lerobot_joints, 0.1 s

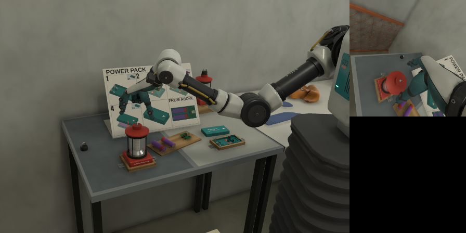R joints 47 -7 73 -19 -83 20, 655 -213 202, 2 -1 -100, 94 -34 3, 96, tips 15 -12 123, 23 102 125, 6 105 125, -10 40 66, -21 39 60. Torso joints 381. Base. Camera 543 804 658, -2 -91 -41, -100 0 4
{"j1.pos": 46.5, "j2.pos": -6.9, "j3.pos": 73.2, "j4.pos": -19.4, "j5.pos": -82.5, "j6.pos": 19.7, "grip.pos": 100, "thumb_x.pos": 15.0, "thumb_y.pos": -12.0, "thumb_z.pos": 123.1, "index_x.pos": 23.3, "index_y.pos": 102.2, "index_z.pos": 125.4, "middle_x.pos": 5.9, "middle_y.pos": 104.7, "middle_z.pos": 125.1, "ring_x.pos": -9.8, "ring_y.pos": 39.8, "ring_z.pos": 65.9, "little_x.pos": -21.5, "little_y.pos": 38.6, "little_z.pos": 59.5, "t1.pos": 381.1, "forward.pos": 0.0, "left.pos": 0.0, "turn_left.pos": 0.0}

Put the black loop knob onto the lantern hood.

{"j1.pos": 46.5, "j2.pos": -6.8, "j3.pos": 73.2, "j4.pos": -19.3, "j5.pos": -82.5, "j6.pos": 19.7, "grip.pos": 100, "thumb_x.pos": 15.0, "thumb_y.pos": -9.5, "thumb_z.pos": 123.6, "index_x.pos": 23.5, "index_y.pos": 102.2, "index_z.pos": 124.8, "middle_x.pos": 6.4, "middle_y.pos": 102.5, "middle_z.pos": 125.3, "ring_x.pos": -9.8, "ring_y.pos": 39.7, "ring_z.pos": 65.8, "little_x.pos": -21.0, "little_y.pos": 39.1, "little_z.pos": 59.2, "t1.pos": 381.1, "forward.pos": 0.1, "left.pos": 0.0, "turn_left.pos": 0.0}
